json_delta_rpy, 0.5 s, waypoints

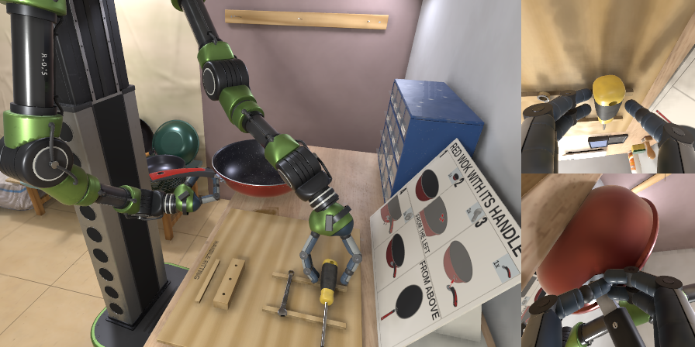R 271 30 942, 55 73 41, -79 29 54, 0, tips 0 -6 129, 12 4 129, -12 6 130. L 656 -226 919, 15 -44 -89, 99 7 14, 43, tips 0 31 145, 12 -29 146, -12 -29 146. Base. Camera 678 -742 1439, -29 82 -49, 94 34 2

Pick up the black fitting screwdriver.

{"right": {"position": {"x": 0.2, "y": 0.3, "z": 0.5}, "thumb": {"thumb_x": 0.0, "thumb_y": 3.5, "thumb_z": -2.1}, "index": {"index_x": 0.0, "index_y": -1.6, "index_z": -0.7}, "middle": {"middle_x": 0.0, "middle_y": -2.0, "middle_z": -1.1}}, "left": {"position": {"x": -0.1, "y": 0.0, "z": -1.3}, "rotation": {"roll": 0.0, "pitch": 0.0, "yaw": 0.1}, "grip": 0.27, "thumb": {"thumb_x": 0.0, "thumb_y": -5.0, "thumb_z": 0.0}, "index": {"index_x": 0.0, "index_y": 4.1, "index_z": 0.9}, "middle": {"middle_x": 0.0, "middle_y": 5.0, "middle_z": 0.0}}, "base": {"forward": -0.1, "left": 0.0, "turn_left": 0.0}}
